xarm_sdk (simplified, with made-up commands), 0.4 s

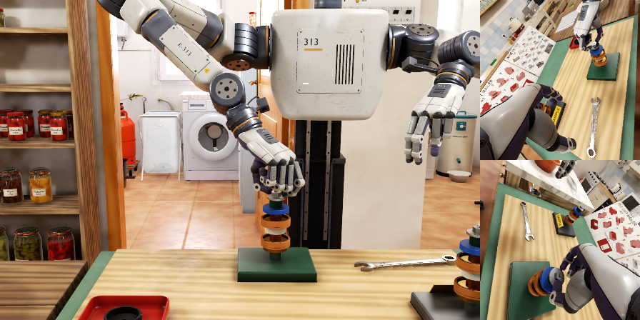R 442 -134 160, 0 -1 -100, 53 85 0, 11, tips 18 29 107, 18 66 108, 7 44 74, -10 40 66, -21 39 60. L 404 157 244, 0 0 -100, -76 66 0, 77, tips 15 -1 124, 24 -93 126, 6 -93 126, -10 -41 66, -21 -39 59. Base. Camera 1378 -158 423, -98 -5 -20, -5 100 0
right.set_servo_cartesian([442.0, -133.7, 159.7, -179.7, 0.2, 148.1])
right.set_gripper_position(99)
right.move_thumb(17.9, 28.6, 106.6)
right.move_index(17.9, 65.9, 107.8)
right.move_middle(6.6, 43.6, 73.7)
right.move_ring(-9.8, 40.4, 66.2)
right.move_little(-21.4, 38.9, 59.6)
left.set_servo_cartesian([403.8, 156.7, 243.7, -179.8, -0.2, -130.9])
left.set_gripper_position(683)
left.move_thumb(14.8, -1.0, 124.4)
left.move_index(23.8, -93.0, 125.8)
left.move_middle(5.9, -93.2, 125.7)
left.move_ring(-9.8, -40.7, 66.4)
left.move_little(-21.4, -39.3, 59.4)
base.move(0.0, 0.0, 0.0)

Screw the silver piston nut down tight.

right.set_servo_cartesian([443.6, -132.9, 159.9, -179.7, 0.3, 162.5])
right.set_gripper_position(103)
right.move_thumb(17.7, 27.9, 106.0)
right.move_middle(6.6, 43.6, 73.8)
right.move_ring(-9.8, 40.3, 65.9)
right.move_little(-21.1, 39.4, 59.3)
left.set_servo_cartesian([403.9, 156.4, 243.5, -179.8, -0.2, -130.9])
left.move_thumb(14.8, -1.2, 124.4)
left.move_index(23.8, -93.6, 125.8)
left.move_middle(5.9, -93.4, 125.7)
left.move_ring(-9.8, -40.7, 66.5)
left.move_little(-21.0, -38.6, 58.6)
base.move(0.0, 0.1, 0.0)
